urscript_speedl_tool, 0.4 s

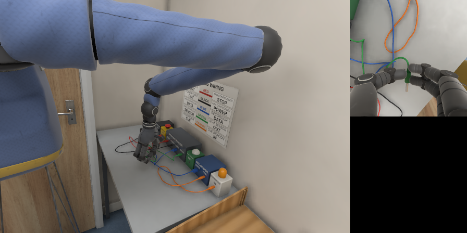R -87 541 754, 0 100 0, -54 0 -84, 3, tips 0 -15 159, 15 8 160, -15 13 160. Base. Camera 612, 3 37 93, 100 -9 0

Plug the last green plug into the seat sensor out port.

speedl(in_tool([0.093, -0.060, 0.008, -0.01, -0.02, 1.75]), a=5)
rq_move(255)
set_thumb([0.000, 0.005, -0.007])
set_index([0.000, -0.005, -0.004])
set_middle([0.000, -0.005, -0.004])
set_base([0.000, 0.000, 0.000])
